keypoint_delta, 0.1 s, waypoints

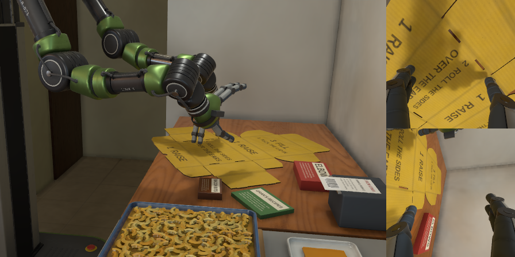R 121 248 1088, 68 18 71, 12 -98 13, 126, tips 0 -75 146, 12 74 147, -12 74 147. L 61 377 1313, -1 100 -1, 48 1 87, 126, tips 0 75 145, 12 -74 147, -12 -74 147. Base. Camera 419, 1 26 96, 100 -3 0

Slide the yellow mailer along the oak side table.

R500499500500501500501501499t500500500i500500500m500500500 L502519499501499500501501500 B500500500
